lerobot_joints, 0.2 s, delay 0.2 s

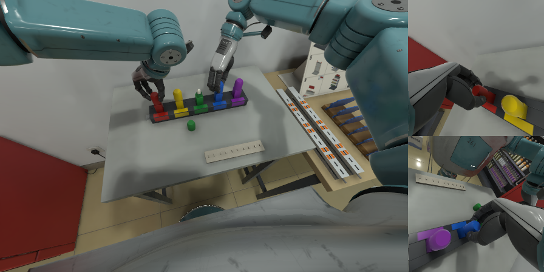R joints 108 30 -98 63 132 -90 -96, 554 -167 95, 1 -1 -100, -62 79 -2, 22, tips 14 29 124, 24 66 125, 6 66 125. L joints 120 5 -109 89 81 -99 134, 553 59 96, 0 0 -100, -59 -81 0, 22, tips 16 -27 124, 25 -64 125, 6 -64 125. Torso joints 189. Base. Camera 185 -16 424, 48 -12 -87, -25 -97 0
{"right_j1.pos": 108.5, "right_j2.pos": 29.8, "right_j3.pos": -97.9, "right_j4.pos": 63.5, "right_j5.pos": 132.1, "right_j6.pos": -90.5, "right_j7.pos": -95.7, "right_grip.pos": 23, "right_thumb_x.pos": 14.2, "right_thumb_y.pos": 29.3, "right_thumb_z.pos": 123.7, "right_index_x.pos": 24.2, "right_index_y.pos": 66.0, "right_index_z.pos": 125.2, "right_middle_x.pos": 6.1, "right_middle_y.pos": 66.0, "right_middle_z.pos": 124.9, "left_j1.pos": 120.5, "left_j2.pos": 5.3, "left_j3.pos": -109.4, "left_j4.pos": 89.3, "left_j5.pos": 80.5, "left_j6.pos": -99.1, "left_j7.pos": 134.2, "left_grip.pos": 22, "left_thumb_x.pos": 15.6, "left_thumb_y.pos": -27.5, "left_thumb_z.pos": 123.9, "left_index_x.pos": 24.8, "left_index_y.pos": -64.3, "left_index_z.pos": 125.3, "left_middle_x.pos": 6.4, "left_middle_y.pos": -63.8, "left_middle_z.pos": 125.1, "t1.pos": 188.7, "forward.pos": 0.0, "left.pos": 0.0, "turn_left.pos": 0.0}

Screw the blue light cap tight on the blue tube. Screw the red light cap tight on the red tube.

{"right_j1.pos": 117.5, "right_j2.pos": 47.5, "right_j3.pos": -108.4, "right_j4.pos": 94.3, "right_j5.pos": 121.4, "right_j6.pos": -51.2, "right_j7.pos": -39.9, "right_grip.pos": 7, "right_thumb_x.pos": 17.3, "right_thumb_y.pos": 51.4, "right_thumb_z.pos": 116.7, "right_index_x.pos": 22.2, "right_index_y.pos": 53.9, "right_index_z.pos": 122.1, "right_middle_x.pos": 6.1, "right_middle_y.pos": 56.0, "right_middle_z.pos": 120.9, "left_j1.pos": 123.1, "left_j2.pos": 21.3, "left_j3.pos": -110.9, "left_j4.pos": 108.9, "left_j5.pos": 64.6, "left_j6.pos": -73.7, "left_j7.pos": 98.3, "left_grip.pos": 7, "left_thumb_x.pos": 17.6, "left_thumb_y.pos": -50.6, "left_thumb_z.pos": 116.9, "left_index_x.pos": 21.8, "left_index_y.pos": -52.3, "left_index_z.pos": 121.3, "left_middle_x.pos": 5.5, "left_middle_y.pos": -52.8, "left_middle_z.pos": 121.1, "t1.pos": 188.5, "forward.pos": -0.1, "left.pos": 0.0, "turn_left.pos": 0.0}
